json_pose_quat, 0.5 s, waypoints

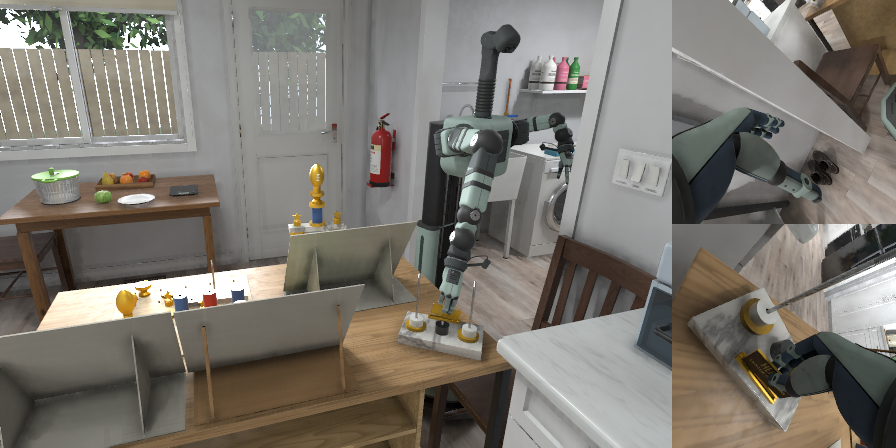R 410 -585 856, -23 1 -97, 56 -82 -14, 0, tips 13 33 104, 21 45 105, 5 45 105, -8 36 48. L 217 401 1048, 0 1 -100, -77 64 0, 81, tips 13 10 103, 18 -89 104, 3 -90 105, -11 -90 102. Base. Camera 1075 -1495 1507, -75 57 -34, 61 80 1
{"right": {"position": [0.410, -0.585, 0.856], "rotation": [0.039, -0.948, -0.298, 0.107], "gripper": 0.000, "thumb": [0.013, 0.033, 0.104], "index": [0.021, 0.045, 0.105], "middle": [0.005, 0.045, 0.105], "ring": [-0.008, 0.036, 0.048]}, "left": {"position": [0.217, 0.401, 1.048], "rotation": [0.004, -0.426, 0.905, 0.003], "gripper": 0.081, "thumb": [0.013, 0.010, 0.103], "index": [0.018, -0.089, 0.104], "middle": [0.003, -0.090, 0.105], "ring": [-0.011, -0.090, 0.102]}, "base": [0.000, 0.000, 0.000]}

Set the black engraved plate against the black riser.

{"right": {"position": [0.403, -0.579, 0.848], "rotation": [-0.036, -0.956, -0.292, 0.015], "thumb": [0.013, 0.041, 0.101], "index": [0.020, 0.042, 0.104], "middle": [0.005, 0.042, 0.103]}}
